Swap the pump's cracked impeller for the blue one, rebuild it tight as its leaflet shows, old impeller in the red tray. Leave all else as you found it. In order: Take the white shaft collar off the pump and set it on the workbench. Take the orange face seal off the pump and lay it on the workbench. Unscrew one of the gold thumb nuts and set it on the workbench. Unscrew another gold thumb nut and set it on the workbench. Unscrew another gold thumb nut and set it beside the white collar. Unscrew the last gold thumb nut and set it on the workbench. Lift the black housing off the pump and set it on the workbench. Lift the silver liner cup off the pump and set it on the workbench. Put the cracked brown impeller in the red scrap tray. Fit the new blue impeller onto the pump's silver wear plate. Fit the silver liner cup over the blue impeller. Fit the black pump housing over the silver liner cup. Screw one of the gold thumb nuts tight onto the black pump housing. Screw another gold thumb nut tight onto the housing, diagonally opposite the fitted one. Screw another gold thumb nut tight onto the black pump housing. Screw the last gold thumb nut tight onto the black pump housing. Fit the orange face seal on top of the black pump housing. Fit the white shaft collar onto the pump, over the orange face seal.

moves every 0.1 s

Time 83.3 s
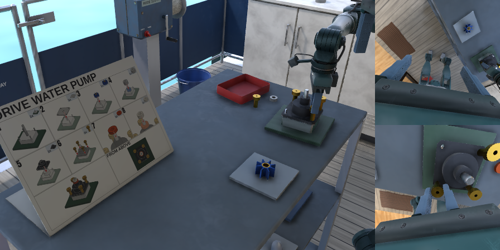C532 R596637495500600499511501599026e639585557 L582562403500600501491499600110e628540354

R500500500500443500500
R501500500500442500500
R500500500500442500500
R500500500500442499500
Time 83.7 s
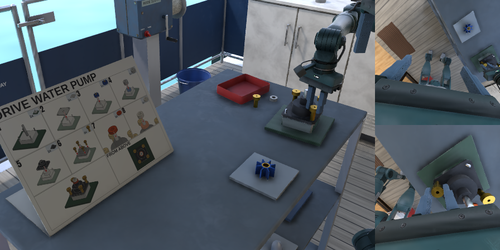C532 R596637495499600500431500573026e639584557 L582562403500600501491499600110e628541354

R500500501500442499500
R500500501500443500500
R500500501500443500500e500496500
R500500501500442499500
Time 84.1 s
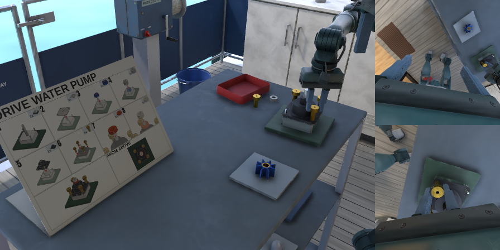C532 R596637495499600500400499495026e639584557 L582562403500600501491499600110e628541354

R500500501500442499500
R500500501500443500500
R500499501500443500500
R500499501501442499500
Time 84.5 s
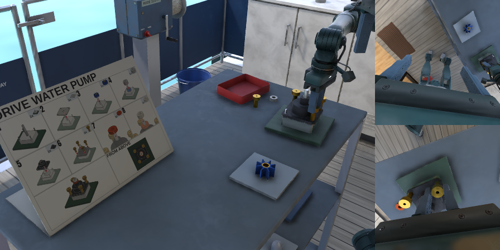C532 R596636495499600500439499421026e639584558 L582562403500600501491499600110e628541354

R500498501501442500500e499498499
R500498500500443500500
R500498500500443500500
R500499500500446500500
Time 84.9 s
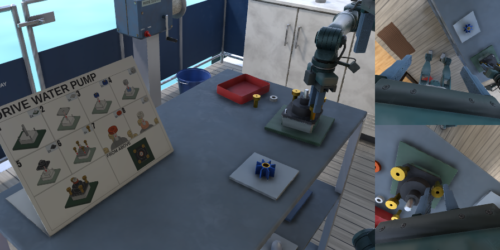C532 R596636495499600499520500402026e639584558 L582562403500600500491500600110e628540354

R500499500500465500500
hold
hold
hold
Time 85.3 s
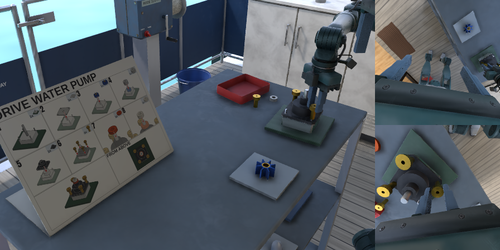C532 R596636495499600499539500408026e640584558 L582562403500600501491499600110e628540354

R498488499501508500500
R494478499501518500500e493490496
R483480498500534500500
R473489497500548500500
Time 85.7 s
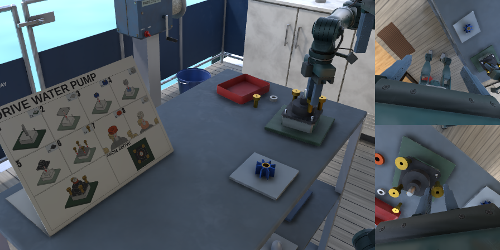C532 R591629495499600500503500400026e637581556 L582561403500600500491499600110e628540354

R468496496500554501500
R467499496500555501500
R467502496500555501500e482498485
R467504496500555501500
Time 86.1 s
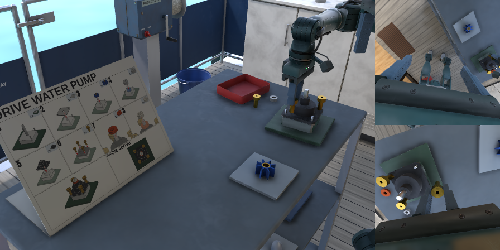C532 R577629493500600500428500431026e628581549 L582562403500600500491500600110e628541354

R468507496500555501500
R470511497500556501500
R473517497501556502500
R477522497501555502500
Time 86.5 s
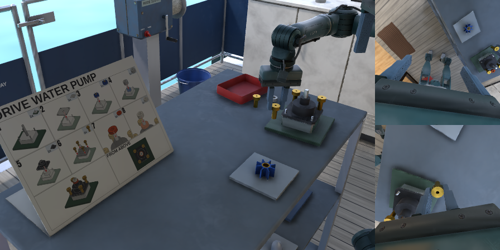C532 R564635491500600500400500507026e621583542 L582561403500600500491500600110e628541354

R483527498500555501500
R489530499499553501500
R494527500500541501500
R498521500500527501500
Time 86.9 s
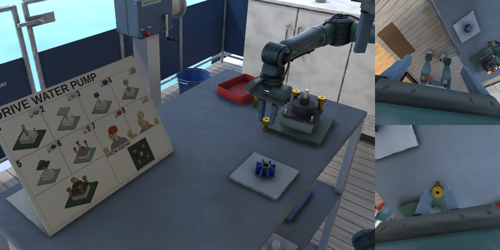C532 R560647491500600500427500569026e619589538 L582562403500600500491500600110e628541354

R500512500500514501500
hold
hold
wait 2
R500500499
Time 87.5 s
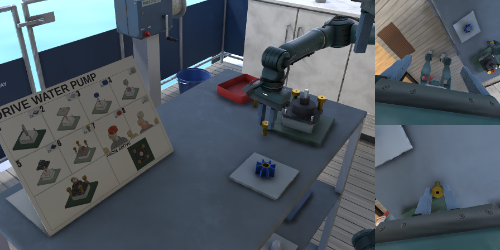C532 R560649491499600500433499574026e619590538 L582562403500600501491499600110e628541354

R499501499500500499500
R499503499
R500503500500499499500
R500504500
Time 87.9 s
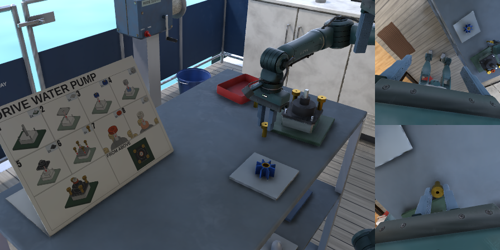C532 R559650491500600500432500574026e618590537 L582562403500600500491500600110e628541354

R500504500
R500505500
R500505500
R500506500
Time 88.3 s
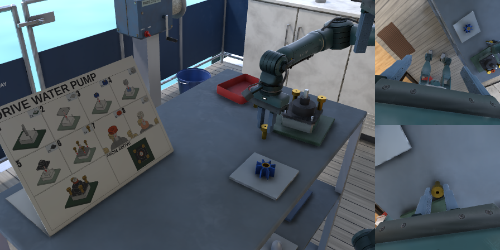C532 R559652491501600500432500573026e618591537 L582562403500600500491499600110e628541354

R500500500
hold
hold
hold
hold
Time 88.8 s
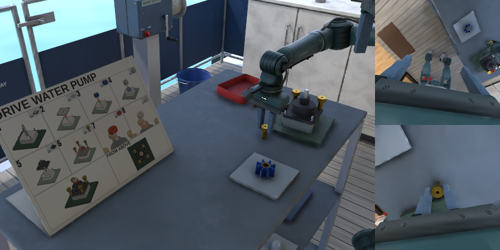C532 R560652491500600500432500573026e618591537 L582562403500600501491499600110e628541354

hold
R500500500500500500512
hold
hold
hold
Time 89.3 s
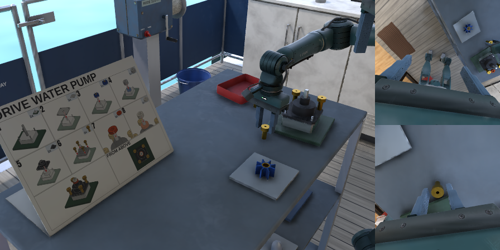C532 R560652491500600500432500573038e618591537 L582562403500600500491499600110e628541354

hold
hold
R500487500501511500500
R501473501501523500500
R505460502500535500500
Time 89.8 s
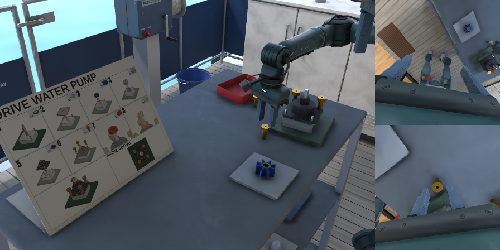C532 R560644491501600500451500587038e618589537 L582562403500600501491499600110e628541354

R512455505500544500500
R522457510500548501500
R531463514500549500500
R539472518500549500500
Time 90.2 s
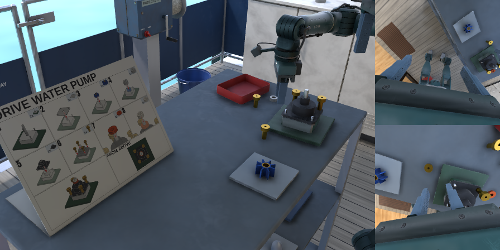C532 R571626496500600499520501598038e624583545 L582562403500600501491499600110e628541354

R543480520500549500500
R546489521500550499500
R548494522500550499500
R549499522500549499500
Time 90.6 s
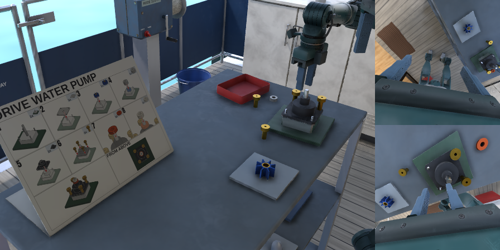C532 R591621505499600500581501558038e639582558 L582562403500600501491499600110e628541354

R548504521500549499500
R541512519500549499500
R532519515499547500500
R519521508499538500500
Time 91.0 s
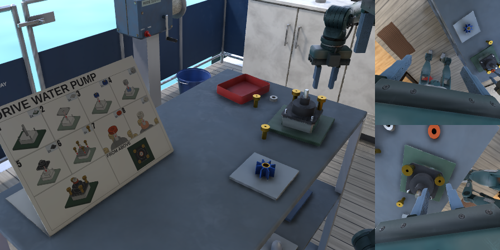C532 R607627513499600499600501492038e658581566 L582562403500600501491499600110e628541354

R507518503500526499500
R501511500500513499500
R500504500
hold
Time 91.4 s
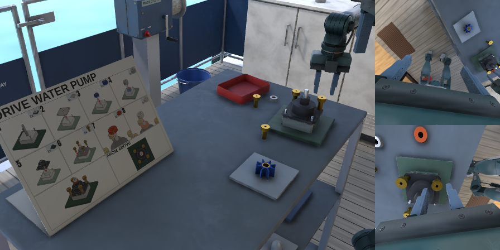C532 R607631513499600499597501475038e661581567 L582562403500600501491499600110e628541354

hold
R499509501501500500500
R499516501
R500515501501500499500
